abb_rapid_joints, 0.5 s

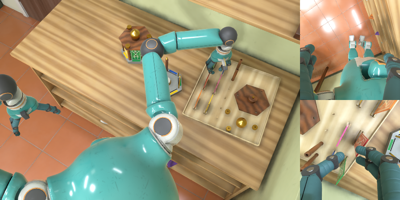R joints 109 38 103 99 85 93 -3, 275 -626 154, 0 1 -100, 36 93 1, 21, tips 0 -19 146, 12 18 147, -12 19 147. L joints 131 72 -58 121 -47 106 -1, 300 146 377, 0 0 -100, 0 -100 0, 126, tips 0 75 145, 12 -74 147, -12 -74 147. Torso joints 436. Base. Camera -225 -51 1257, 41 -19 -89, -47 -88 -3
T_ROB_R: MoveAbsJ [108.6,38.0,102.6,99.4,84.9,92.6,-3.1], vmax, fine, tool0;
T_ROB_R: g_MoveTo 20.8;
T_ROB_R: Set_thumb [0.0,-19.4,145.8];
T_ROB_R: Set_index [11.5,18.4,146.9];
T_ROB_R: Set_middle [-11.5,18.7,147.1];
T_ROB_L: MoveAbsJ [130.8,71.6,-57.9,120.6,-46.7,106.1,-1.1], vmax, fine, tool0;
T_ROB_L: g_MoveTo 126.1;
T_ROB_L: Set_thumb [0.0,75.1,145.4];
T_ROB_L: Set_index [11.5,-74.1,146.5];
T_ROB_L: Set_middle [-11.5,-74.1,146.5];
Set_torso [436.1];
Set_base [0.0,0.0,0.0];

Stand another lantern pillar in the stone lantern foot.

T_ROB_R: MoveAbsJ [101.4,55.5,107.4,76.0,87.0,91.3,1.8], vmax, fine, tool0;
T_ROB_R: g_MoveTo 21.0;
T_ROB_R: Set_thumb [0.0,-19.5,145.8];
T_ROB_R: Set_index [11.5,19.0,146.8];
T_ROB_R: Set_middle [-11.5,18.8,147.0];
T_ROB_L: MoveAbsJ [130.8,71.6,-58.0,120.6,-46.7,106.2,-1.1], vmax, fine, tool0;
